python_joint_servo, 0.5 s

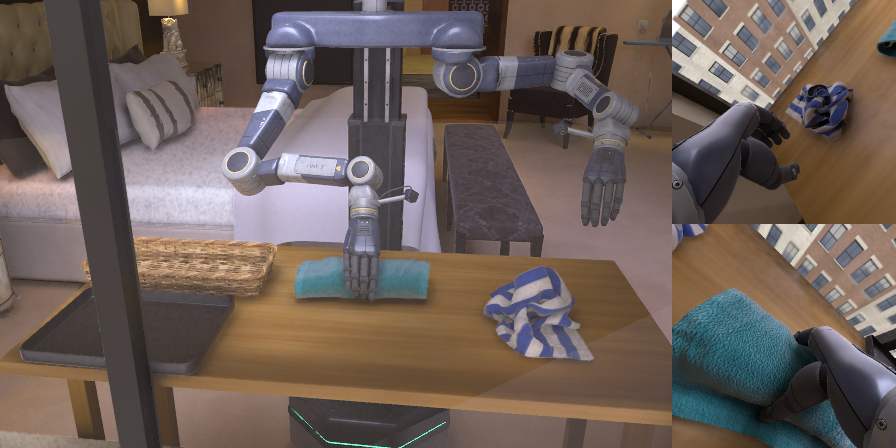R joints 13 47 -86 89 12 -79 73, 472 39 22, 1 0 -100, 100 8 1, 92, tips 15 -7 124, 20 106 124, 4 95 125, -12 97 121, -28 105 101. L joints 104 89 -99 92 117 -44 -45, 417 482 173, 14 -1 -99, -93 33 -14, 36, tips 15 -21 124, 21 -72 125, 4 -72 125, -13 -72 121, -27 -74 109. Torso joints 571. Base. Camera 1648 150 617, -92 -14 -36, -15 99 -1
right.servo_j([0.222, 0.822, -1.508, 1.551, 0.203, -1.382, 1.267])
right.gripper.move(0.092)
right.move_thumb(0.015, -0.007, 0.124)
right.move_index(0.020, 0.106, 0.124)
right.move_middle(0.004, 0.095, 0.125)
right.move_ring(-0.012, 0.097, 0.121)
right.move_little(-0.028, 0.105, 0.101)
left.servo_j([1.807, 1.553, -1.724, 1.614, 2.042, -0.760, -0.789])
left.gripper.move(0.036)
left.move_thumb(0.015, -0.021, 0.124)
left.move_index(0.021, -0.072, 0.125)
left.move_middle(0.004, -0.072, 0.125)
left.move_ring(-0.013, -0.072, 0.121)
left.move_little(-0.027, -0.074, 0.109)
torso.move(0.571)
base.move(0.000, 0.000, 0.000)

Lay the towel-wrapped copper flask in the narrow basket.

right.servo_j([0.218, 0.857, -1.491, 1.589, 0.239, -1.430, 1.262])
right.gripper.move(0.074)
right.move_thumb(0.016, 0.029, 0.127)
right.move_index(0.020, 0.084, 0.129)
right.move_middle(0.004, 0.089, 0.125)
right.move_ring(-0.012, 0.091, 0.122)
left.servo_j([1.810, 1.553, -1.724, 1.617, 2.042, -0.759, -0.790])
left.move_middle(0.004, -0.073, 0.125)
left.move_little(-0.027, -0.075, 0.109)
